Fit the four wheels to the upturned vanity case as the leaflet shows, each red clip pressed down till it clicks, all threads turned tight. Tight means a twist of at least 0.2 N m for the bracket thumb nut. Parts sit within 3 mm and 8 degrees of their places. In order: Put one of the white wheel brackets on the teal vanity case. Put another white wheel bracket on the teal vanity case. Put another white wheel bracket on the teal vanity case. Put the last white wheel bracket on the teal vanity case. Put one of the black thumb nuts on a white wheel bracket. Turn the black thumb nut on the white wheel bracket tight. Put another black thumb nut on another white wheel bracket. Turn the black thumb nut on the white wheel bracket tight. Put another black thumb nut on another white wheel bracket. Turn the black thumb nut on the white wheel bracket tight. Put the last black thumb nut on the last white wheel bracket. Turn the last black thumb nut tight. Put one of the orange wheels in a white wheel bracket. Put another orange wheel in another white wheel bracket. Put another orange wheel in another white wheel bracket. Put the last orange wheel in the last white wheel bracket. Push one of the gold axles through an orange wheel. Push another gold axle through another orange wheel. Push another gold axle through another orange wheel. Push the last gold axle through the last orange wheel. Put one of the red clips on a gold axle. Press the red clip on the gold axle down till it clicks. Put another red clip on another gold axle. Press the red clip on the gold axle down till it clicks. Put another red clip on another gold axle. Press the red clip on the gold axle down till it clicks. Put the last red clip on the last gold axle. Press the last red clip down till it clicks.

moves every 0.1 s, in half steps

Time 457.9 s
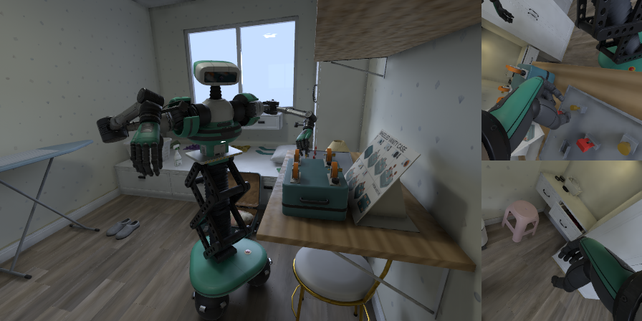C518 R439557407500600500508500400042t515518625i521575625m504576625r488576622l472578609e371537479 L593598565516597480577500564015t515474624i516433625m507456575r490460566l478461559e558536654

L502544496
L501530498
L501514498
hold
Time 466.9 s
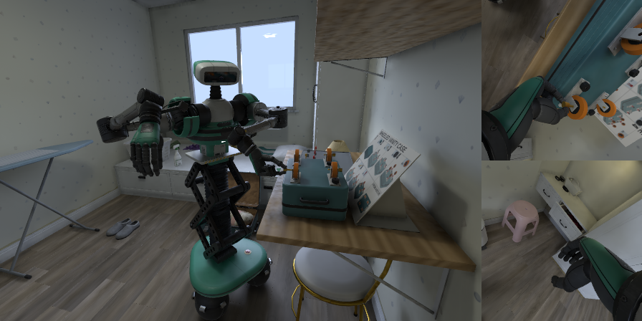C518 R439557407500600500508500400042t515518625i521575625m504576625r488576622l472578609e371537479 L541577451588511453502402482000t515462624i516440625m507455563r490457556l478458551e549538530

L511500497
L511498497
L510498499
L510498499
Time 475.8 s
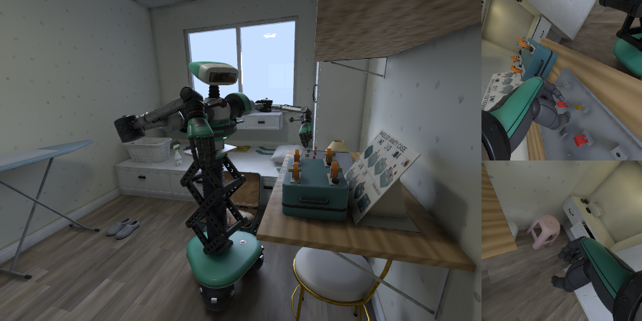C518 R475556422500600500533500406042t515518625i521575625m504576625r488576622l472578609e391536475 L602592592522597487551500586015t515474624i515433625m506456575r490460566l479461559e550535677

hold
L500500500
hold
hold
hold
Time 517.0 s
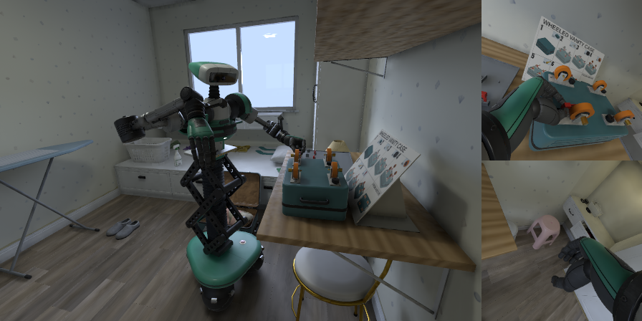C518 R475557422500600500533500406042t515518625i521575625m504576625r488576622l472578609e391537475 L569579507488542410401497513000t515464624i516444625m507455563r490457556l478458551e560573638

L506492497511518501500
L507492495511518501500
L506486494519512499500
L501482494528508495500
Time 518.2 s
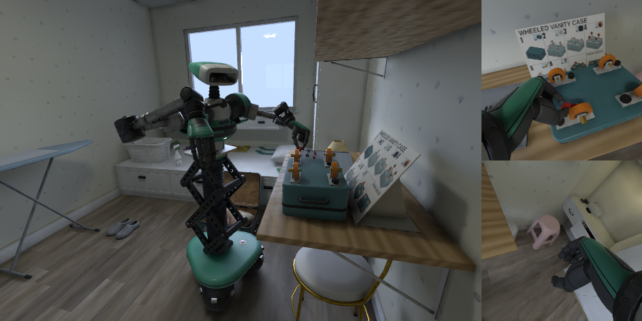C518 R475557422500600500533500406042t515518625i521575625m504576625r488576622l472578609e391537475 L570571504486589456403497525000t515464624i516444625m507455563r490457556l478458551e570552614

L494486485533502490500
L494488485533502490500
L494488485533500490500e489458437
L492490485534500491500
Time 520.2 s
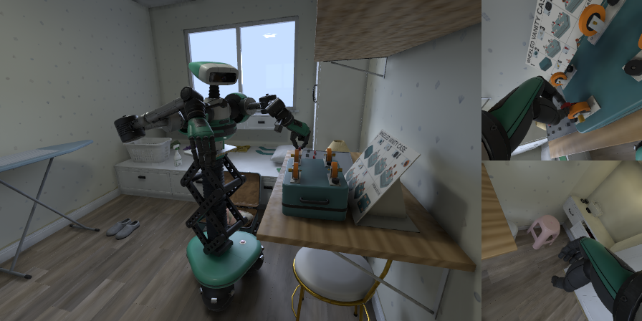C518 R475557422500600500533500406042t515518625i521575625m504576625r488576622l472578609e391536475 L567566493512588547403500525000t516464624i516444625m507455563r490457556l478458551e541524563

hold
hold
hold
L503500504
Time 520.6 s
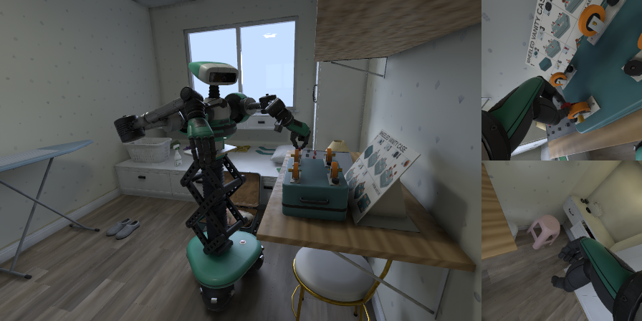C518 R475557422500600500533500406042t515518625i521575625m504576625r488576622l472578609e391536475 L567567493512588547403500525000t516464624i516444625m507455563r490457556l478458551e541524563

L506500506
L506500506
L506502506
L504502505
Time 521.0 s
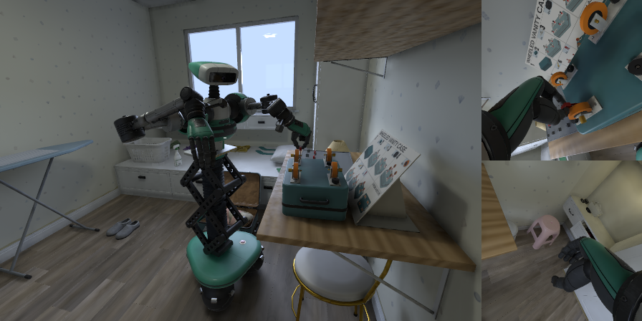C518 R475557422500600500533500406042t515518625i521575625m504576625r488576622l472578609e391536475 L568567494512588547403500525000t516464624i516445625m507455563r490457556l478458551e542524564

L502502501
L500502500
hold
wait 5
Lt501492497i502508497
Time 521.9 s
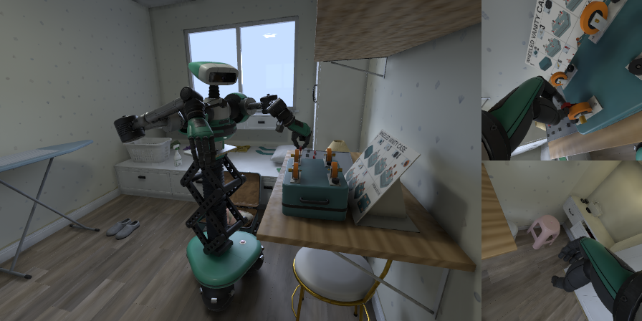C518 R475557422500600500533500406042t515518625i521575625m504576625r488576622l472578609e391536475 L568567494512588547403500525000t516464624i516445625m507455563r490457556l478458551e542525564

Lt501500500i500501500
Lt500501500i500499500
Lt500502500i499499500
Lt500502500i499498499
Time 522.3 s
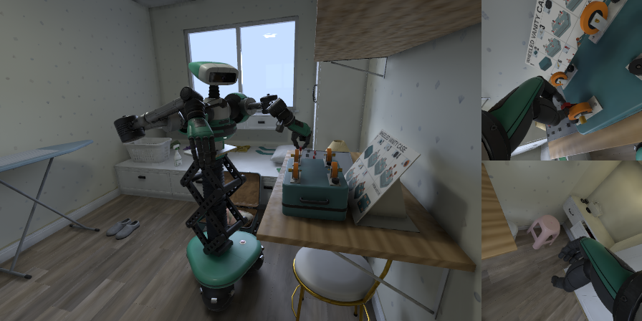C518 R475557422500600500533500406042t515518625i521575625m504576625r488576622l472578609e391536475 L568567494512588547403500525002t515466624i516442626m507455563r490457556l478458551e542525564

Lt501503500i500498500
Lt500506501i499494500m500500502r500502504l500501501
Lt500507501m500501507r500501504l501502505
Lt501507501m500500505r500502507l500501504
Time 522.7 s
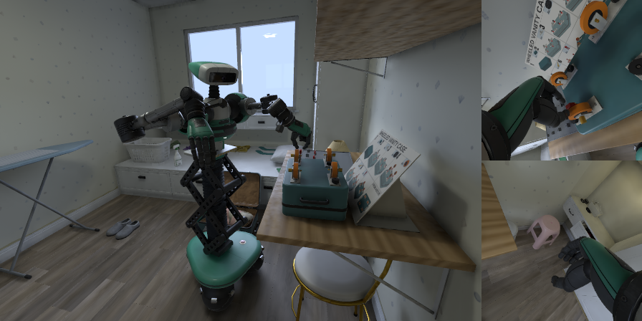C518 R475557422500600500533500406042t515518625i521575625m504576625r488576622l472578609e391536475 L568567494512588547403500525007t514469624i515439625m507455564r490458558l478459552e543525564

Lm500500503l500501503
Lm500501504r500499503l500500502
Lm499501505r500500502
Lr500500502l501500502
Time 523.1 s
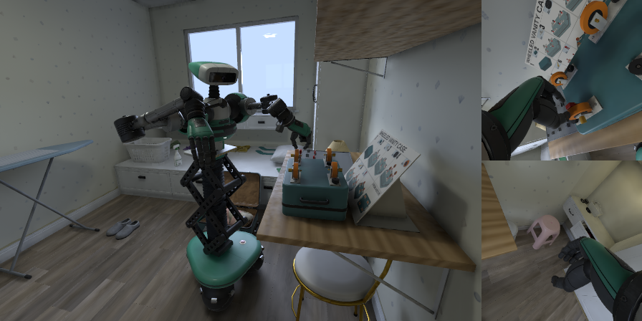C518 R475557422500600500533500406042t515518625i521575625m504576625r488576622l472578609e391536475 L568567494512588547403500525012t514473624i515436626m507457572r490459564l478460557e543525564

hold
Lm500499501r500501501l500500502
Lt502500500
hold
Ll501501501
Lt502499501
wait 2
Lt502499500
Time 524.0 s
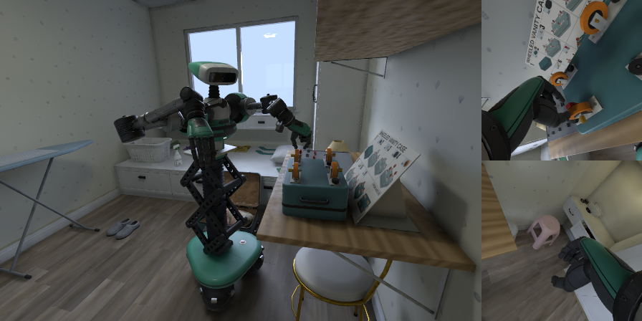C518 R475557422500600500533500406042t515518625i521575625m504576625r488576622l472578609e391536475 L568567494512588547403500525012t515473625i515436626m506456574r490460566l479461560e542525564

hold
L502484501
L502452501t503499500
L500440500499508502500t500498500
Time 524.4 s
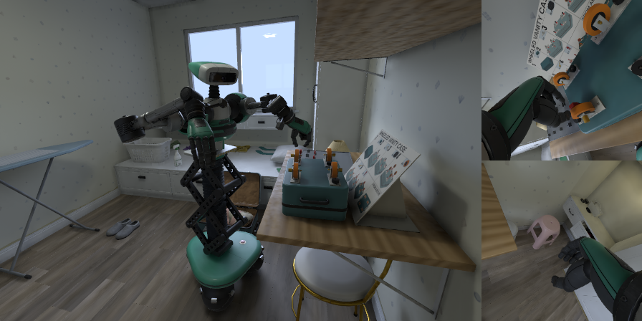C518 R475557422500600500533500406042t515518625i521575625m504576625r488576622l472578609e391536475 L569564494512588547403500525011t516472625i515436626m506456574r490460566l479461560e542523564

L499460502496522507500
L500482504492532510500t498502500i500498500
L502498505492536510500
L500504504492536510500e546496545
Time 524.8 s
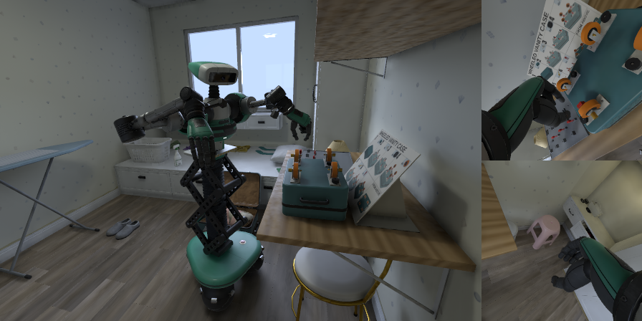C518 R475557422500600500533500406042t515518625i521575625m504576625r488576622l472578609e391536475 L568558494516590541411496545012t515472625i515435626m506456574r490460566l479461560e550520571

L498506504492536511500
L498504504493536512500
L500506504494536511500
L503504504492536510500
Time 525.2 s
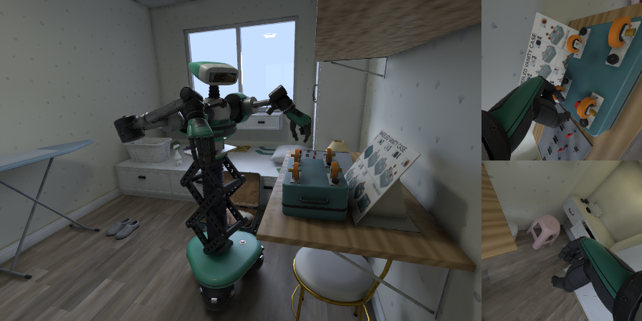C518 R475557422500600500533500406042t515518625i521575625m504576625r488576622l472578609e391536475 L568559495518593532427491568013t515473625i515434626m506456574r490460566l479461560e559521580

L503504504492536511500
L501506503493536512500
L501506503494536511500
L501506503492536510500
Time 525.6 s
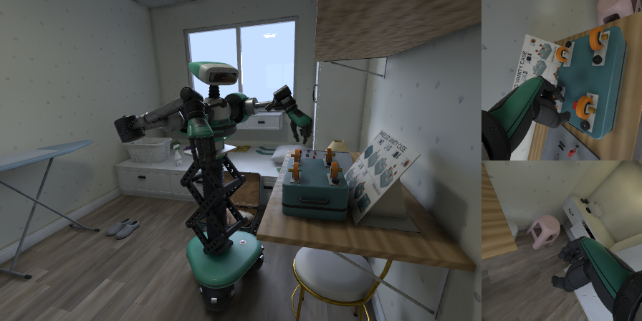C518 R475557422500600500533500406042t515518625i521575625m504576625r488576622l472578609e391536475 L568561495518596522449490585013t515473625i515434626m506456574r490460566l479461560e564525589

L501506503492536510500
L500508504493536512500e518516535
L503506504493536512500
L503506504492536510500
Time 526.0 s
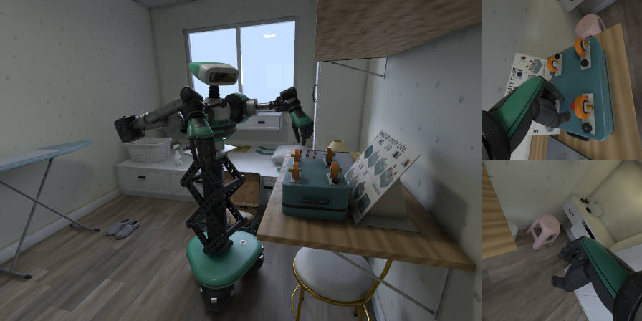C518 R475557422500600500533500406042t515518625i521575625m504576625r488576622l472578609e391537475 L568562495515598513475491596013t515473625i515434626m506456574r490460566l479461560e568528596

L501506503492536510500
L501506503493536512500
L503506504493536512500
L503508504492536510500
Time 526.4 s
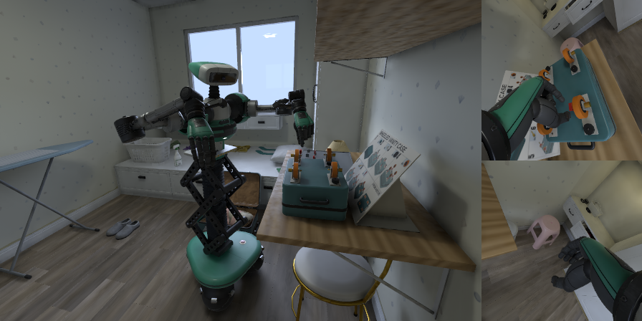C518 R475557422500600500533500406042t515518625i521575625m504576625r488576622l472578609e391537475 L568564495509599504503495600013t515473625i515434626m506456574r490460566l479461560e570534600

L504508502492536510500
L502506501495532509500
L501508503496524507500
L499506502497514505500
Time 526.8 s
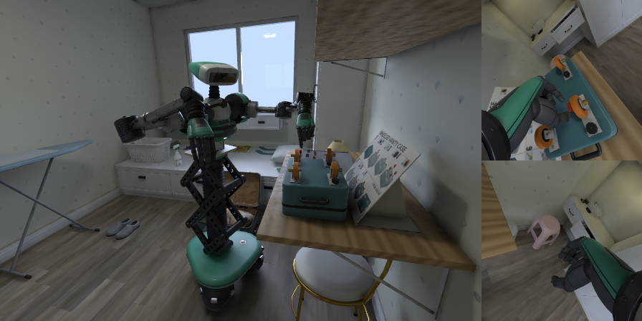C518 R475557422500600500533500406042t515518625i521575625m504576625r488576622l472578609e391537475 L568566495503600499526500597013t515473625i515434626m506456574r490460566l479461560e570538601

hold
hold
hold
L500500500
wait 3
Lt500492499i500505500
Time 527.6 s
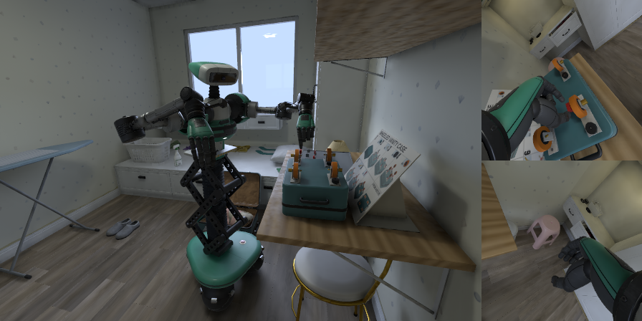C518 R475557422500600500533500406042t515518625i521575625m504576625r488576622l472578609e391537475 L568566495502600498528501596013t515473625i515434626m506456574r490460566l479461560e570539600

hold
Li500506500
Lt500496500i501506500
Lt500497500i501506500
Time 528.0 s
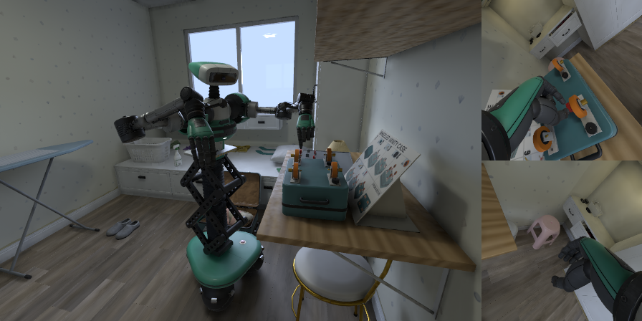C518 R475557422500600500533500406042t515518625i521575625m504576625r488576622l472578609e391537475 L568566495502600498528501596003t515466624i515440626m506456574r490460566l479461560e570539600

Lt500497500i501506500
Lt500496500i501506500
Lt500496500
Lt500496500i500503499
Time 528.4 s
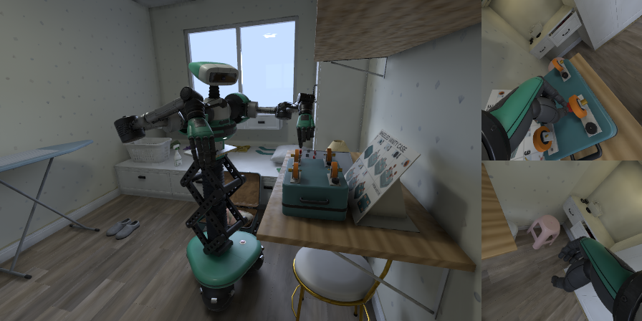C518 R475557422500600500533500406042t515518625i521575625m504576625r488576622l472578609e391537475 L568566495502600498528501596000t515461624i517447626m506456574r490460566l479461560e570539600

Lt500496500
Lt500493497i501509497l500500499
Lt500496498i501506498m500500497r500500497l500500498
Li501506498l500500497
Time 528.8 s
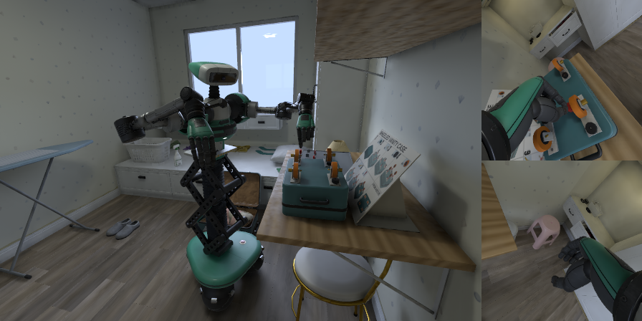C518 R475557422500600500533500406042t515518625i521575625m504576625r488576622l472578609e391537475 L568566495502600498528501596000t515460624i517449625m506456573r490460565l479461559e570539600

L500502500497500501500m500500497r500500497
L501506498493500505500m500500497r500499498l500499498
L502508496492500507500
L501506498i501504499r500499499l500499499
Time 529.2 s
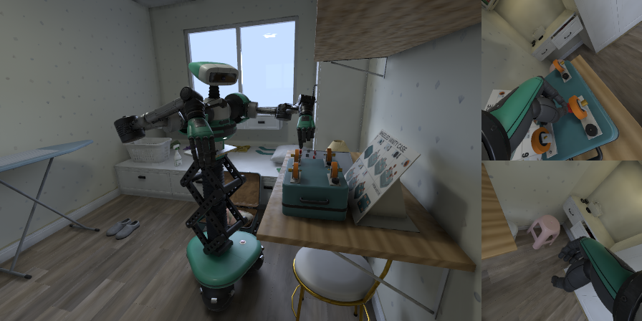C518 R475557422500600500533500406042t515518625i521575625m504576625r488576622l472578609e391537475 L568567495499600494528506596000t515460624i517449625m506456569r490460562l479460556e570541602

L500504500t501496499r500499499l500499499
L500506500
L500508500
L500512500t501492497i501509497
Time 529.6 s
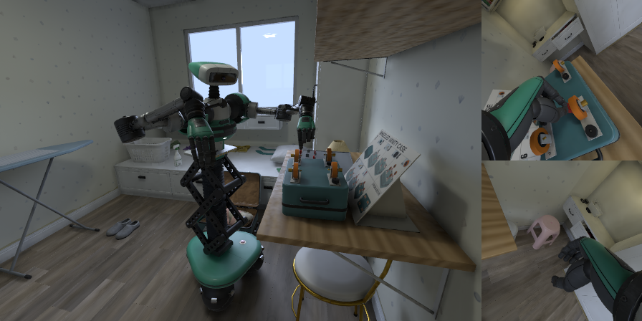C518 R475557422500600500533500406042t515518625i521575625m504576625r488576622l472578609e391537475 L568568495499600494527507596000t515460624i517449625m506456569r490459561l478459555e570542602

L500514500t502481492i503520491m500500499
L502518501t504471485i506529483m500500497r499499498l500500498
L503522499r499500497
L501524498t504477488i505524486m500500497r500499497l501499498e502504505
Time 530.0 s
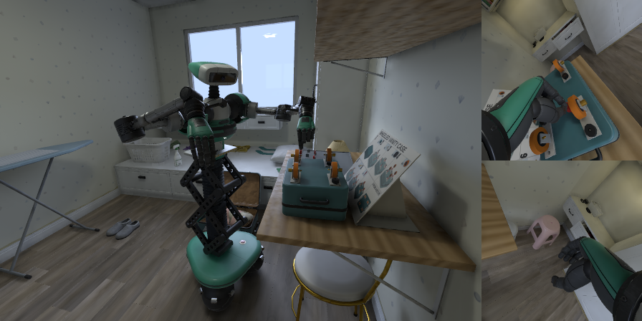C518 R475556423500600500533500406042t515518625i521575625m504576625r488576622l472578609e391537475 L568568495499600493527507596000t513457623i517450625m506456566r490458559l478459554e570542602

L501526498t505478489i505524487m500500497r500499497l500499498
Lt505474487i506528484l500499498
Lt506474487m500499498r500499498
Ll500500499
Lt506473487
